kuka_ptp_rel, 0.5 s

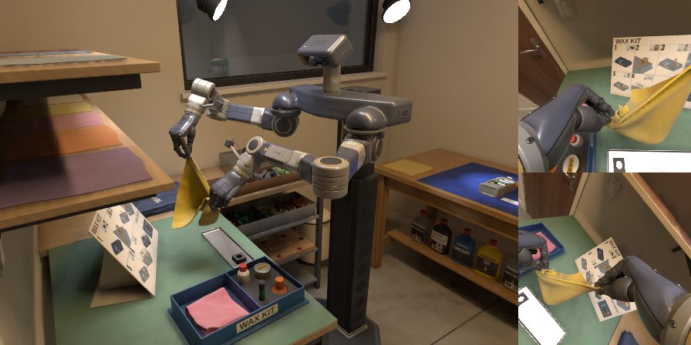R joints 46 101 -64 91 84 -83 29, 538 -165 1196, 0 0 -100, 95 32 0, 0, tips 15 43 125, 27 49 125, 5 50 126, -10 43 56, -22 41 51. L joints 24 90 -89 106 48 -77 114, 512 -14 1056, 13 -41 -90, -95 -31 0, 0, tips 14 -42 125, 27 -48 125, 6 -53 127, -10 -43 56, -22 -42 51. Torso joints 616. Base. Camera 955 988 1576, -49 -80 -35, -85 53 -3

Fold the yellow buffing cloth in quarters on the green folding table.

R: PTP_REL {A1 0.06, A2 -0.01, A3 0.03, A4 0.03, A5 0.02, A6 -0.01, A7 -0.02}
